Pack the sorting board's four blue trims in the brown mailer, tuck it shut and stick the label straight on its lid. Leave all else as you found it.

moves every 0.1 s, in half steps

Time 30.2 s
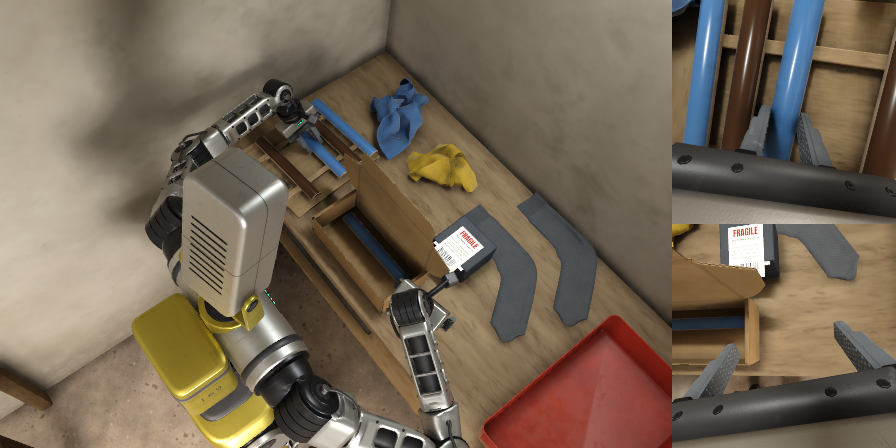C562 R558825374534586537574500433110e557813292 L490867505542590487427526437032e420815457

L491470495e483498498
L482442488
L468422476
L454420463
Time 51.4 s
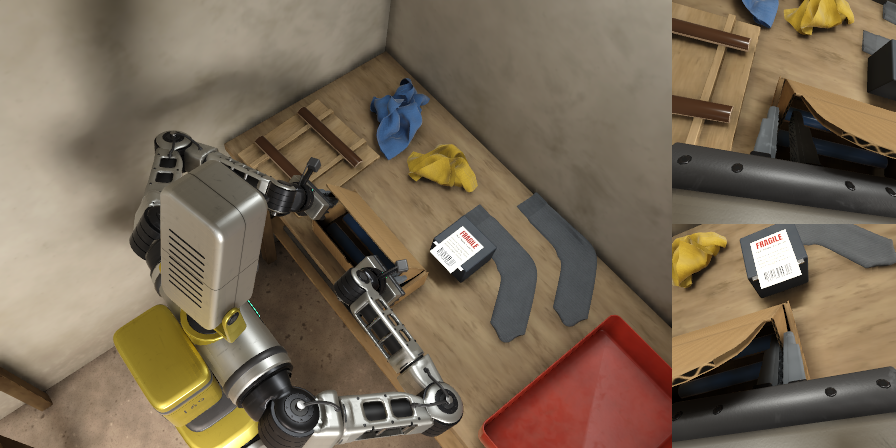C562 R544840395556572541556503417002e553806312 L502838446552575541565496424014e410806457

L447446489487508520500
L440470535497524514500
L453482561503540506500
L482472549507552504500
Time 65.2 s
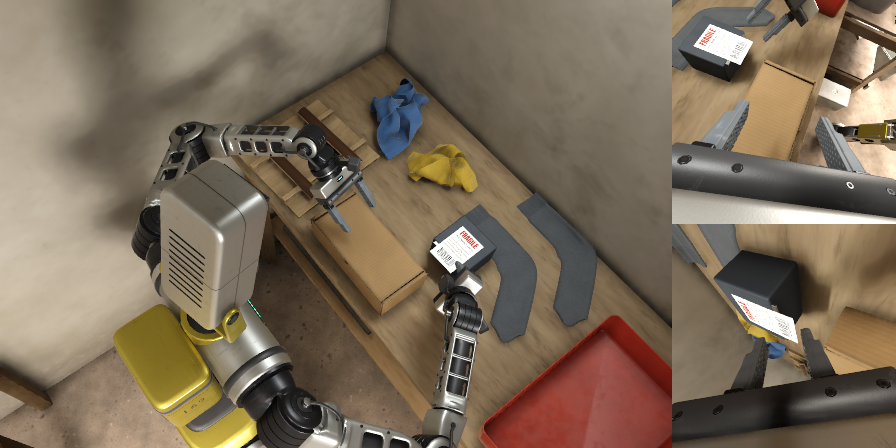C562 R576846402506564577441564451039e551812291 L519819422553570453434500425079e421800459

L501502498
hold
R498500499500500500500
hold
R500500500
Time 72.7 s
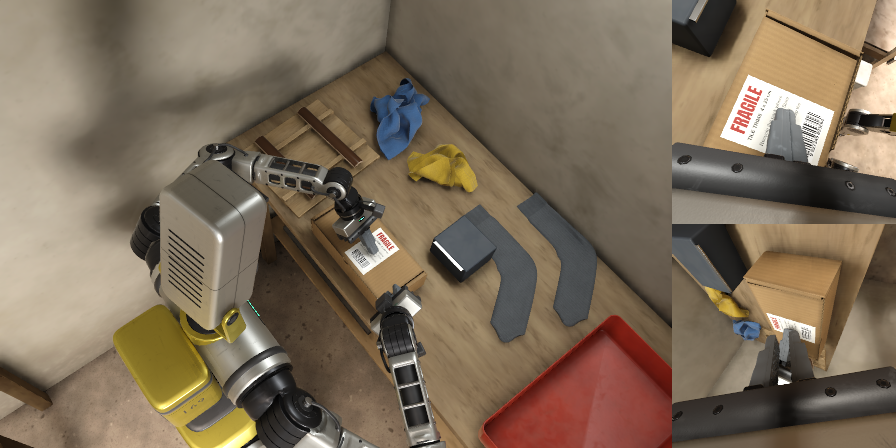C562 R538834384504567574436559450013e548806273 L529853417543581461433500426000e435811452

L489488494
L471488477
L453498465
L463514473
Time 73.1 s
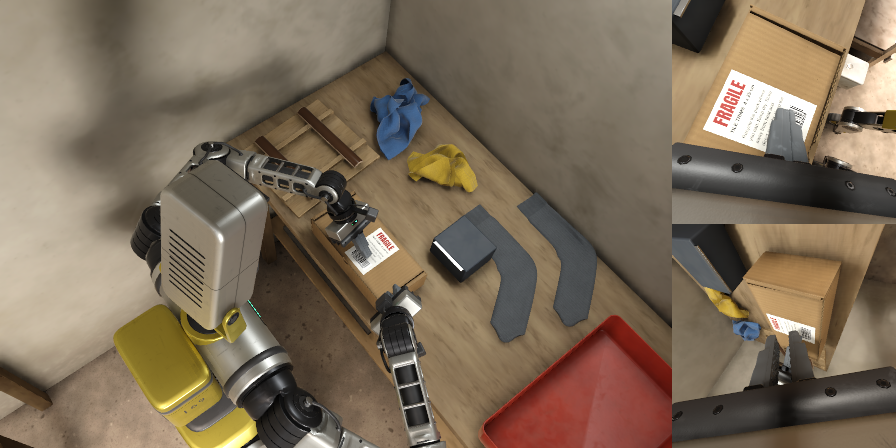C562 R538834384504567574436559450013e548806273 L523852413542582461433500426000e431811453

L483522489
L497516496
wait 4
R502502501
hold
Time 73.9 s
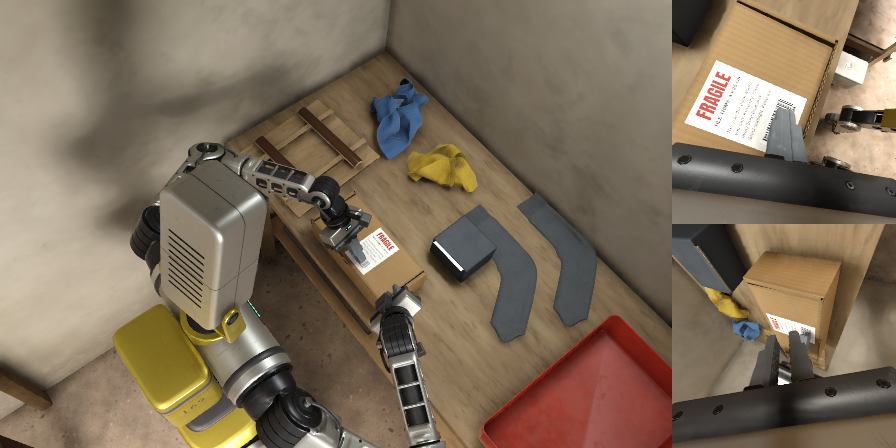C562 R538835384504567574436559450013e548806273 L521853411543582461433500426000e429812453

hold
hold
R500500500500500500540 L498482499501500503540
R502500501500500500540 L496452503501500503540
R501500498500500500536 L485428524500498500540
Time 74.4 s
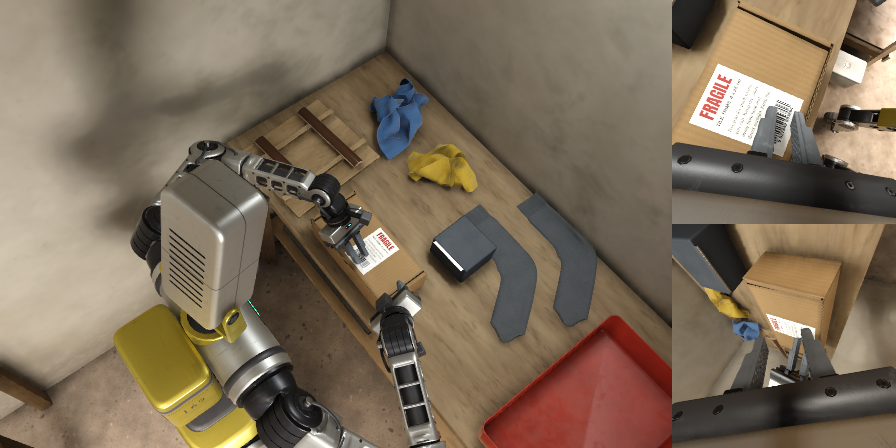C562 R538835384504567574436559450039e548807273 L521851411542582461433500426018e429810454

L466424545500494500527
L456426556500492500500
L455426557500492500500
L456426556500494500500
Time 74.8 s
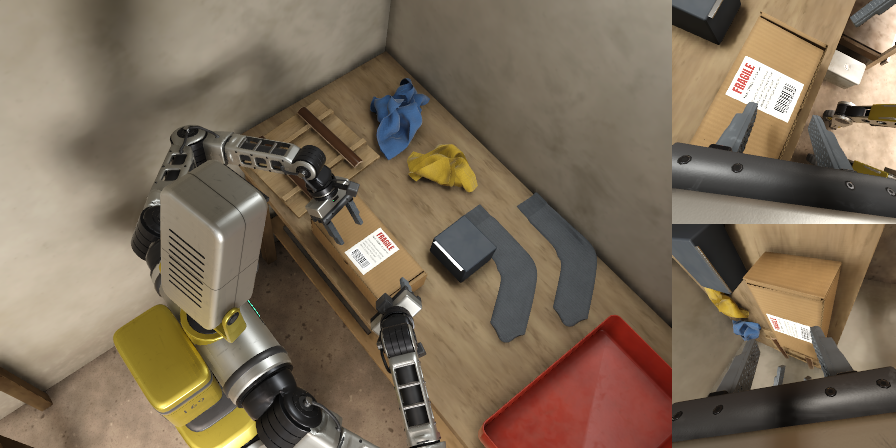C562 R539835384504567574436559450060e548806272 L514835420544582464436500423060e419801459

L458430552500494500500
L474458531
L492486511
R502500501
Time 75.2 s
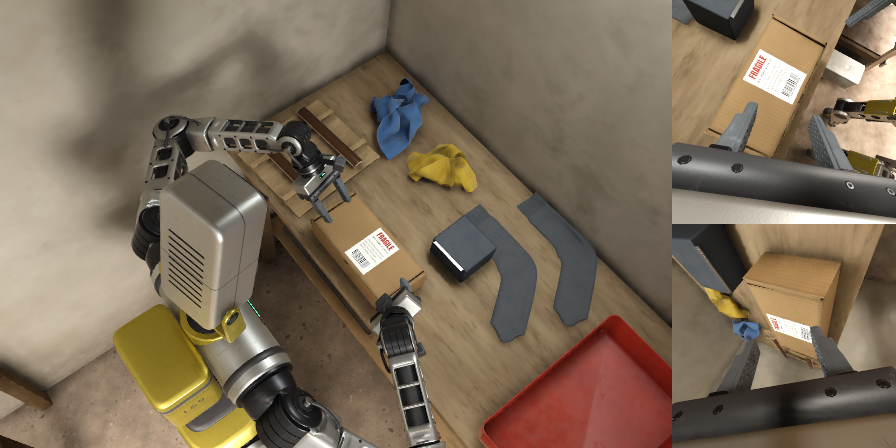C562 R539835384504567574436559450060e548806272 L507823429545582465439500421060e413796460

hold
hold
hold
hold
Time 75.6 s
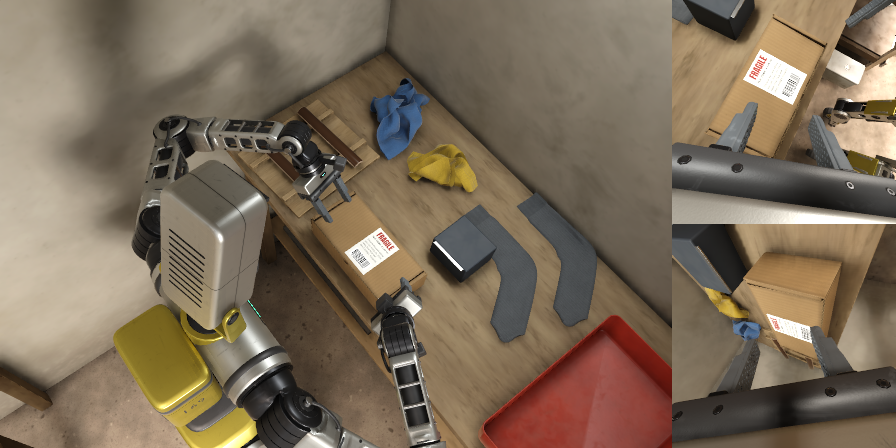C562 R539835384504567574436559450060e548806272 L507823429545582465439500421060e413796460

hold
hold
hold
hold
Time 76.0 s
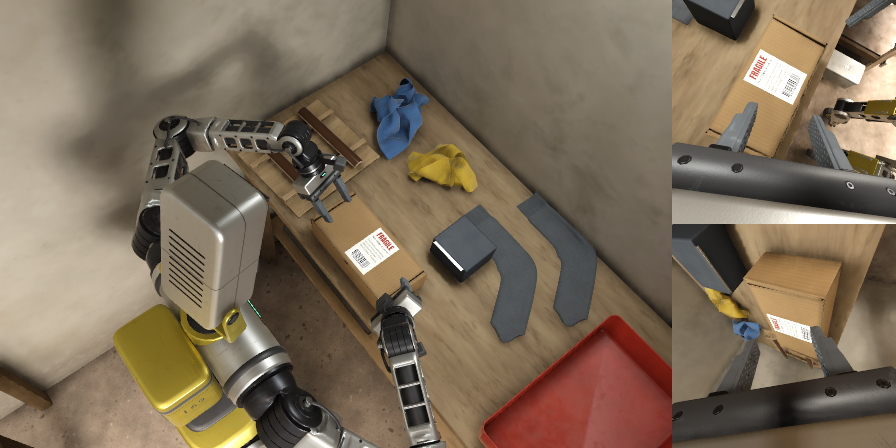C562 R539835384504567574436559450060e548806272 L507823429545582465439500421060e413796460

done
